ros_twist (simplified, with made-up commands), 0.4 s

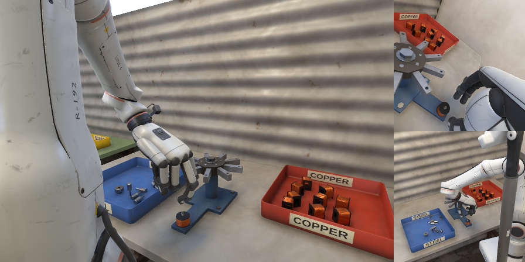R 380 205 114, 1 2 -100, 21 -98 -1, 43, tips 21 34 176, 34 99 178, 9 99 178, -14 57 94, -31 55 84. Base. Camera 33 -207 414, 71 66 -24, 67 -74 -3

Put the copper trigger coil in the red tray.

twist: {linear: {x: 0.037, y: -0.021, z: -0.131}, angular: {x: -0.01, y: 0.01, z: -0.05}}
gripper: {position: 0.043}
thumb: {thumb_x: 0.000, thumb_y: 0.000, thumb_z: 0.000}
index: {index_x: 0.000, index_y: 0.000, index_z: 0.000}
middle: {middle_x: 0.000, middle_y: 0.000, middle_z: 0.000}
ring: {ring_x: 0.000, ring_y: 0.000, ring_z: 0.000}
little: {little_x: 0.000, little_y: 0.000, little_z: 0.000}
cmd_vel: {linear: {x: 0.000, y: 0.000}, angular: {z: 0.000}}
